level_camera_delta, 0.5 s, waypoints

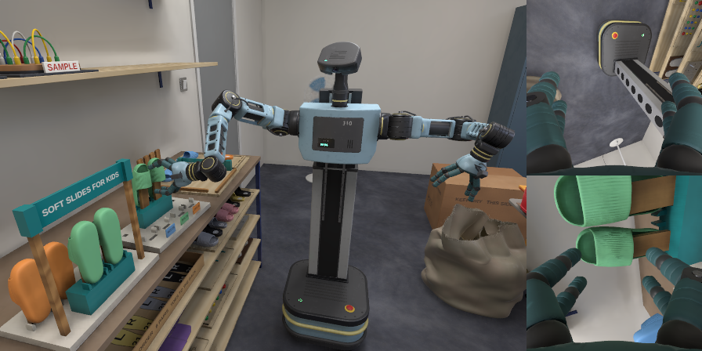R -370 397 997, -93 24 28, 18 96 -23, 68, tips 19 -42 131, 19 41 131, -19 42 131, -19 -42 131. L 664 456 1007, -32 92 22, -92 -36 16, 112, tips 19 66 131, 19 -66 131, -19 -66 131, -19 66 131. Base. Camera 594, -1 37 93, 100 2 0

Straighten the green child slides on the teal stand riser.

R460511517497499498501t500500500i500500500m500500500r500500500 L500500500500500500500 B500500500
